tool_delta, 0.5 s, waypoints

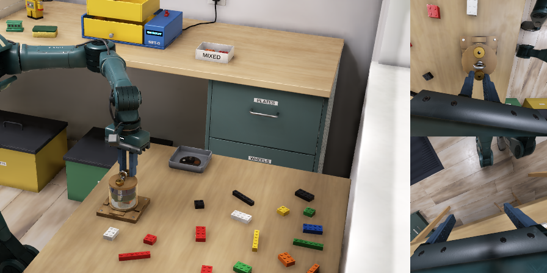R -515 781 1093, 0 100 0, 43 0 90, 110. L -164 840 1399, 1 100 1, -87 0 49, 21. Base. Camera 946, 2 46 89, 100 -5 0

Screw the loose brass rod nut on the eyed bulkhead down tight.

R500500500 L501498500500500561515 B500500500
